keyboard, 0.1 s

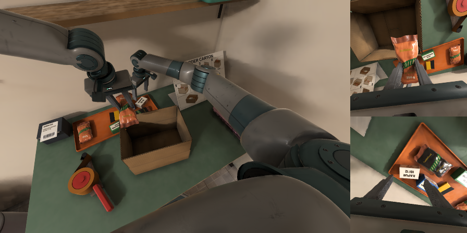R -226 574 637, -21 97 12, -50 0 -86, 97. L -203 391 356, -1 97 23, -95 7 -30, 37. Base. Head -22 52. Camera 1483, 0 79 61, 100 0 0

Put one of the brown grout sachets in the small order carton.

L> d20 f9 s8 k3 x3
